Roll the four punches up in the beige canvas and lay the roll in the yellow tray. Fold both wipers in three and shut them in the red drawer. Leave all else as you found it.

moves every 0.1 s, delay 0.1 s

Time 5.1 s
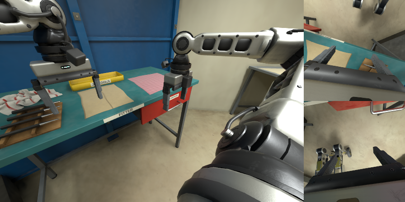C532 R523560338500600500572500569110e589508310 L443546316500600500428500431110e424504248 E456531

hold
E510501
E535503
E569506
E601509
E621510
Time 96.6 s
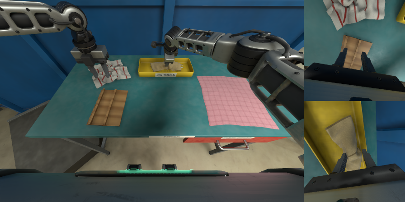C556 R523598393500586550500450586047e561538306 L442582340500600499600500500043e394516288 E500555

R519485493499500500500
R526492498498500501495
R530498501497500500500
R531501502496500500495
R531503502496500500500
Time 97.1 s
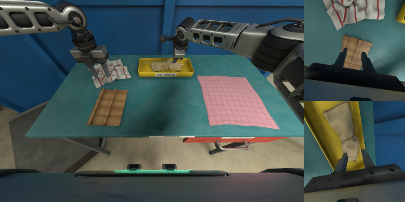C556 R535592390500588548500452588037e573532304 L442582340500600499600500500043e394515288 E500555

R530503503496500500496
R527502503497500500500
R524501502497500500497
R521501502497500500500
R518501502
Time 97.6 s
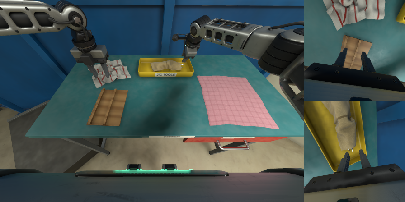C556 R548593391500590543500457590030e578534303 L442582340500600499600500500043e394515288 E500555

R510501501499500500500
hold
hold
R500500500
hold
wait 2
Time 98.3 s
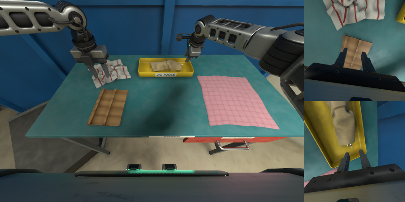C556 R553593392500591541500459591030e579534302 L442582340500600499600500500043e394515288 E500555

hold
R503504500500500500491e500499501
R505509499500500500479e502501499
R507513499e503504498
R506516499500500500492
R505518501
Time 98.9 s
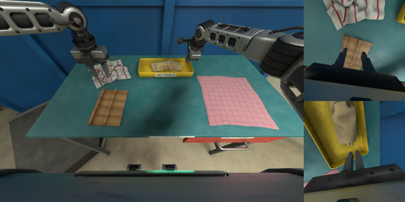C556 R555598392500591541500459591000e579535302 L442582340500600500600500500043e394515288 E500555

R504518502
R502518504
R501517505
R499515504
R499512503
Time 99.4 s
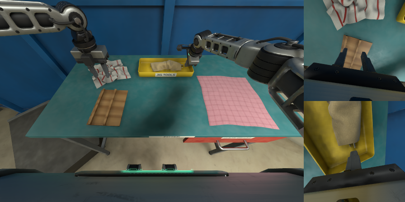C556 R557607393500591541500459591000e576541303 L442582340500600499600500500043e394516288 E500555

R497507502
R494502501
R492500500
R491500500
R492500500
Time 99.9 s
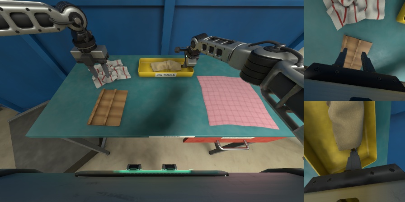C556 R554610394500591541500459591000e572543303 L442582340500600499600500500043e394516288 E500555

R492500500
R492500500
R492500500
R495500500
hold
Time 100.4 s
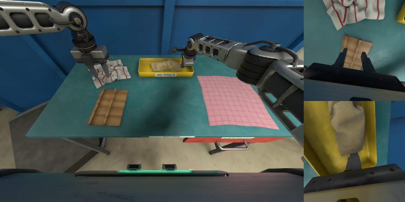C556 R550610394500591541500459591000e570543304 L442582340500600499600500500043e394516288 E500555

hold
hold
R497500500
R494500500
R493500500
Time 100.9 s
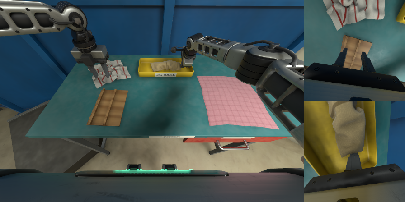C556 R549610394500591541500459591000e569543304 L442582340500600499600500500043e394516288 E500555

R494500500
hold
R498500500
hold
hold
R506500500
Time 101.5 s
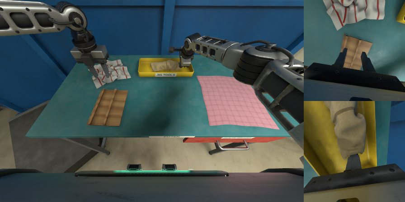C556 R547610394500591541500459591000e568543304 L442582340500600499600500500043e394516288 E500555

R512499500
R517498499
R518495498
R515488495
R510482493e521485497
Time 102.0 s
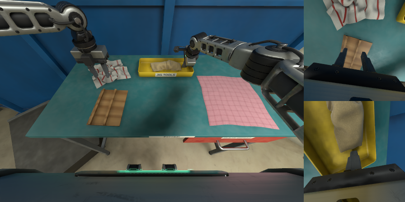C556 R554608393500591541500459591000e573543303 L442582340500600499600500500043e394516288 E500555

R505479492
R502479491
R502480491
R502481492
R501484493
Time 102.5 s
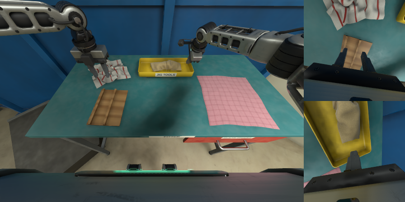C556 R556597389500591541500459591000e583535301 L442582340500600499600500500043e394515288 E500555

R501487494
R501493497
hold
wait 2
R500500500
R496499499500501501500
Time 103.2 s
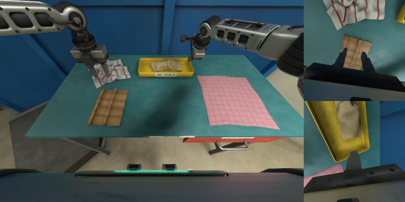C556 R556593387500591541500459591000e586532299 L442582340500600499600500500043e394515288 E500555

R489498497500504502500
R484498496500505503510
R481497495500506504506
R480497494500506504500
R478497493500506505505
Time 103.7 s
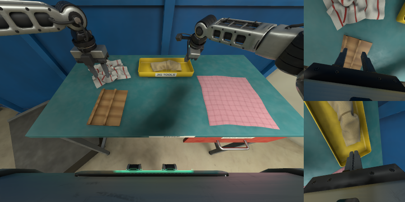C556 R549592385499591541510459591002e585532300 L442582340500600499600500500043e394515288 E500555

R477497493500507505506
R476497493500508505500e493495504
R475496493500508505500 L499501501501499500500
R474496493499508506500 L497502502501498501500e500496499
R473496493499508506504 L496504502502496501500e500497500
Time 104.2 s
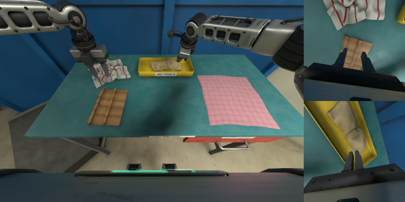C556 R537589381496591541526461588006e583530301 L442582340500600500600500501043e394515288 E500555

R473497492500508506500 L496505503502495501500
R472497492500508506500 L494506503502494501500
R471496492500509506500 L493506504502493501500
R470496493500509506503 L494507504502492501497
R470497493500509507500 L493507504502492501500
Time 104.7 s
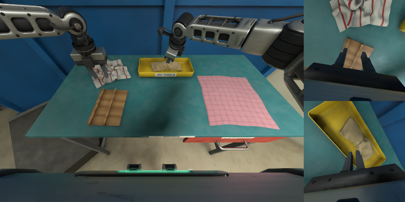C556 R522588377492590542544465583013e577530303 L439585342498600504599501512043e393516287 E500555

R470498493500509507500 L493507505503492501500
R469498493500509507500 L492507505503492501500
R469498493500509506504 L492508505503492501500
R469499494500509506500 L492508505503491501500
R469499494500509507500e480499504 L492508505503491501496
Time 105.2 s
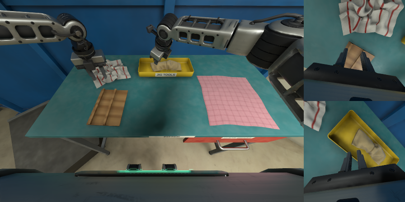C556 R505587374489589544561471574017e569531305 L435589344496600508596502527040e392517287 E500555

R469499495500509507500 L492508505503491501500
R469499495500509507504 L492508505503491502500
R470501495500509506500 L492509505503490502500
R470501495500509506500 L492508505503491501497
R471501496500509506500 L491508505503491501500
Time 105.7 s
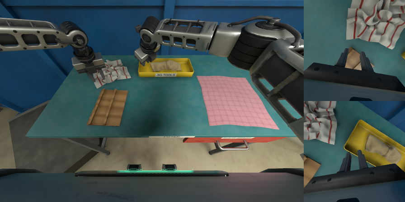C556 R489587371486588546575480562021e558532307 L431594347491599512590503543033e392519287 E500555

R471502496500509506504 L491508505503491501500
R473503497500508506500 L492508505503491501500
R474505496500508506500e479502498 L492507504503492501500
R475506497500508506500 L493507504503492501500
R476508497500507505503 L493507504502492501497
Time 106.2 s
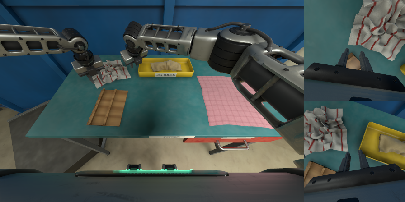C556 R474589369484586548586489549025e546534306 L426598350487598516582501557033e392521287 E500555

R478511498500507505500 L493507504502493501500
R482513499500507505500 L494506504502493501500
R486514499500506505500 L494506503502494501500
R489515500500505504500 L495505503502495501500
R491516501501505504500 L495504503502495501500
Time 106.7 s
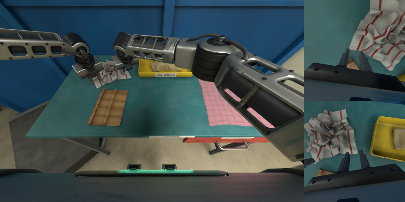C556 R464595369482585550592497538028e536539304 L423602352484597518574500567030e392522288 E500555

R494513500500504503503 L497503502501496501497
R498506500
hold
hold
hold
hold
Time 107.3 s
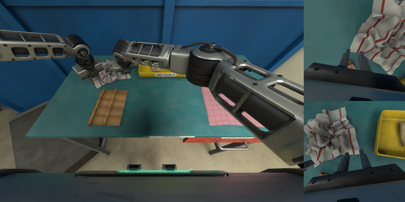C556 R462599369482584551594500534031e533542303 L422603352482597518571500570027e393523288 E500555

R498510503 L499507501
R497519506 L498515502
R496524507 L498519502
R496522506 L498517502
R497516504 L499512501
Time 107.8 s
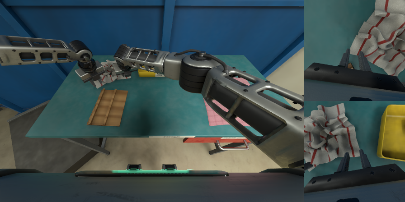C556 R461607371482584551594500534031e528546301 L421609353482597518571500570027e393525289 E500555

R499508502 L500507501
R500504502 L500505501
R499504501 L501504501
R499503501500501500497
R500502500500501500496 L500504500
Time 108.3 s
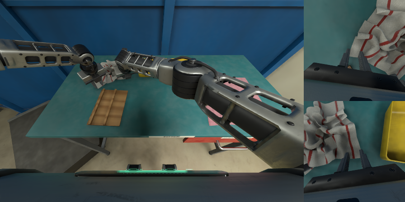C556 R460611373481584551594500534031e523549298 L421611354482597518571500570027e394527290 E500555

R501502500500500500500
R501502501500500500503
hold
hold
R500502500500500500493 L500504500500500500494
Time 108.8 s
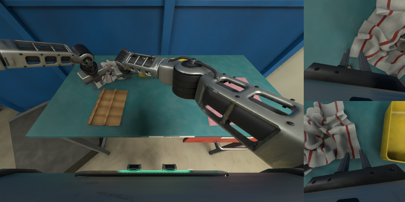C556 R460611373481584552594500534030e523549298 L421611354482597518571500570027e394527290 E500555

hold
hold
hold
R501502501499500499496 L499504500499500500496
hold
